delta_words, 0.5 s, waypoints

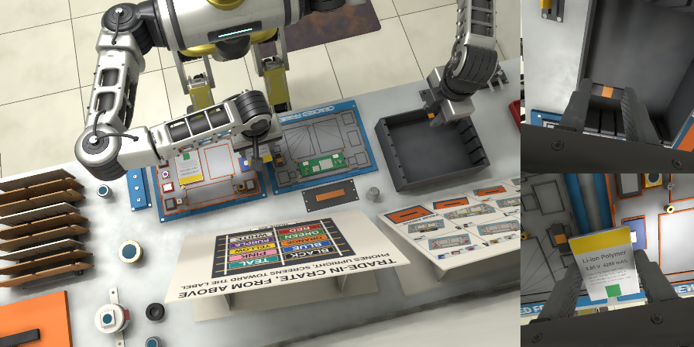R -29 948 351, 0 100 -1, -96 0 -28, 57. L 373 890 410, 0 100 0, 24 0 -97, 33. Base. Camera 989, -2 96 29, 100 2 0

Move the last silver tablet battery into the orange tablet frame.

R left 69 down 2 near 14 cw 3 close 5 L right 0 tipaway 0 close 4 B500500500
